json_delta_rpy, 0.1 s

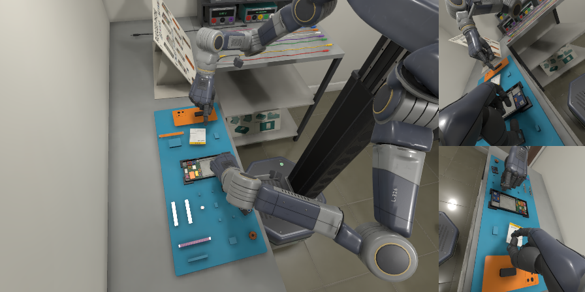R 415 -156 876, -10 -17 -98, 48 85 -19, 0, tips 33 78 94, 29 110 121, 5 40 64, -10 37 59, -22 38 55. L 407 108 835, 0 -13 -99, -2 99 -13, 15, tips 18 -26 107, 18 -68 108, 6 -43 74, -10 -40 66, -22 -39 59. Base. Camera 553 447 1518, -18 -55 -82, -97 24 5

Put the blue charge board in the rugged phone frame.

{"left": {"position": {"x": 1.0, "y": 2.5, "z": -0.2}, "rotation": {"roll": 0.3, "pitch": 0.1, "yaw": 4.2}, "grip": 0.16}}
